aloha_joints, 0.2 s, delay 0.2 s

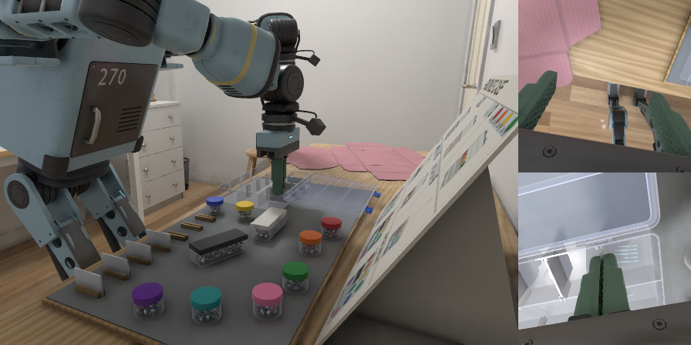R joints 113 21 -112 85 -88 69 -107, 531 -106 43, 1 -1 -100, -16 -99 1, 1. L joints 118 46 -96 112 90 -85 57, 472 205 170, 6 -1 -100, -15 -99 0, 90. Torso joints 439. Base. Camera 698 -790 265, -28 92 -26, 96 29 0
[2.066, 0.810, -1.678, 1.953, 1.566, -1.481, 0.987, 0.82, 1.971, 0.370, -1.948, 1.479, -1.543, 1.199, -1.873, 0.01, 0.439, 0.000, 0.000, 0.000]

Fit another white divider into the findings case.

[2.066, 0.810, -1.678, 1.953, 1.566, -1.481, 0.987, 0.82, 1.966, 0.368, -1.950, 1.475, -1.547, 1.195, -1.873, 0.15, 0.439, 0.000, 0.000, 0.000]
